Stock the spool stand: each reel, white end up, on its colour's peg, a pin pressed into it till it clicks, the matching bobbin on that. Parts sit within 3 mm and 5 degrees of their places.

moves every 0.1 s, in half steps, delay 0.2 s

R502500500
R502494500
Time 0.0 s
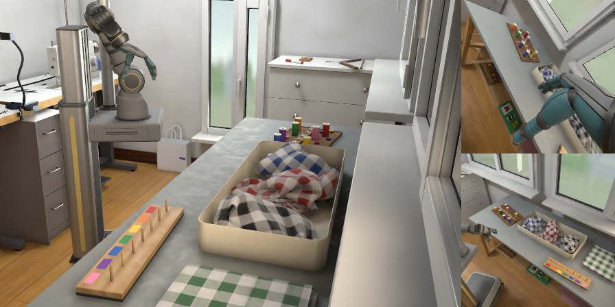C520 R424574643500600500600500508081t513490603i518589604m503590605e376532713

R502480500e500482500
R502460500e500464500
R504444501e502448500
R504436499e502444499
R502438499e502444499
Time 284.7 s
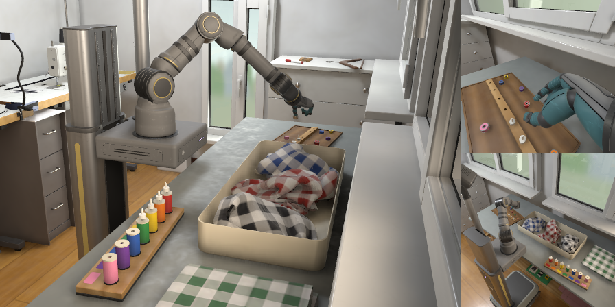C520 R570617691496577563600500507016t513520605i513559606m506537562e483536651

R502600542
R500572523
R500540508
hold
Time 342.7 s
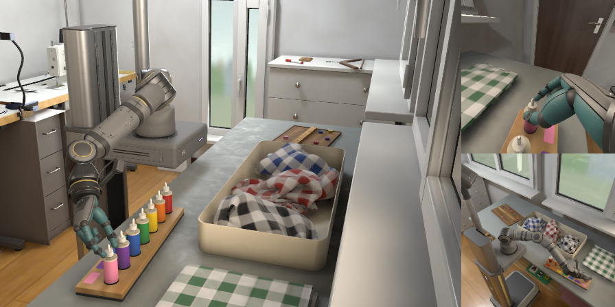C520 R441624453558578477467497406015t514520604i513559605m505536559e452567558

R552468515500476531500t499500500
R562482517501474535500
R564488518501472537500e549494516
R565492518501472537500
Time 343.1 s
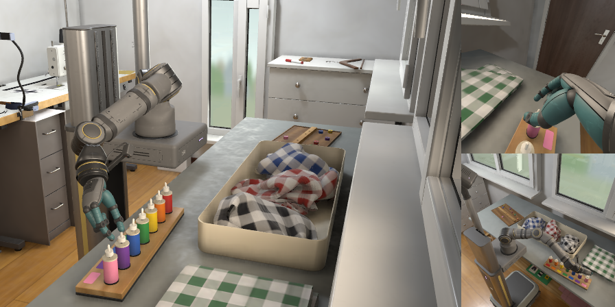C520 R447617455549585483478493403016t513520604i513559605m505536562e458562560

R565494518501472537500
R565494518501472535500
R565494518501472535500
R565496518501472535500
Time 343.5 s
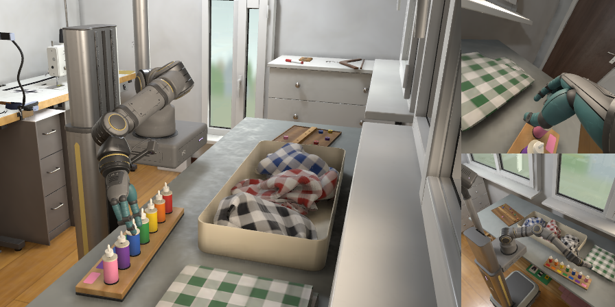C520 R457616458532594489495491401016t513520604i513559605m505537562e466562563

R565498518501472535500
R565498518501472537500
R562498517501474535500
R546498514500482525500
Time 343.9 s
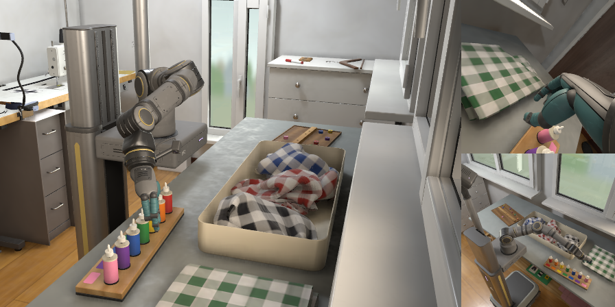C520 R467615461514599494512492401016t513520604i513559605m505537562e472562566

hold
hold
hold
hold
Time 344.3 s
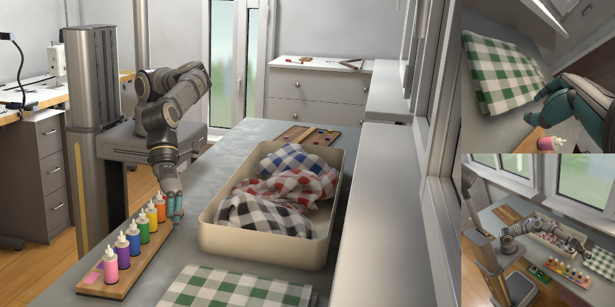C520 R473615464501600495523494403016t513520604i513559605m505537562e475562568

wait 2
B495496500
B485489500
B474479500
B464472500
